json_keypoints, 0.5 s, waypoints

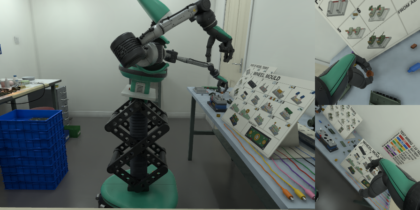R 331 -344 1125, 1 0 -100, 97 26 1, 68, tips 15 5 124, 23 88 125, 6 88 125, -10 40 66, -21 39 59. L 625 429 835, 1 0 -100, -100 0 -1, 18, tips 15 -29 124, 24 -61 126, 6 -62 125, -9 -41 59, -21 -40 53. Base. Camera 60 -1244 1164, 2 97 -26, 100 -2 2
{"right": {"points": [330.3, -344.3, 1245.3, 288.7, -355.7, 1124.9, 373.9, -332.6, 1125.6], "thumb": [15.0, 4.8, 124.5], "index": [23.4, 88.0, 125.5], "middle": [6.0, 88.1, 124.9], "ring": [-10.0, 40.3, 66.0], "little": [-20.9, 39.1, 59.3]}, "left": {"points": [623.7, 429.3, 954.8, 605.8, 429.3, 834.7, 643.6, 429.5, 835.0], "thumb": [15.2, -29.1, 124.0], "index": [23.6, -61.3, 125.8], "middle": [5.9, -62.3, 124.8], "ring": [-9.5, -40.9, 58.8], "little": [-21.3, -40.1, 53.3]}, "base": [0.0, 0.0, 0.000]}

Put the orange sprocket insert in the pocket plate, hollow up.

{"right": {"points": [330.0, -344.6, 1245.2, 288.6, -355.9, 1124.9, 373.5, -332.9, 1125.6], "thumb": [15.0, 5.0, 124.5], "index": [23.3, 87.9, 125.5], "little": [-20.9, 38.7, 59.3]}, "left": {"points": [595.6, 358.5, 1016.4, 585.0, 358.7, 896.3, 607.8, 358.7, 896.5], "thumb": [16.2, -37.1, 122.0], "index": [22.6, -55.3, 123.8], "middle": [5.9, -60.1, 123.8], "ring": [-10.5, -41.9, 56.8], "little": [-21.3, -41.1, 52.3]}}
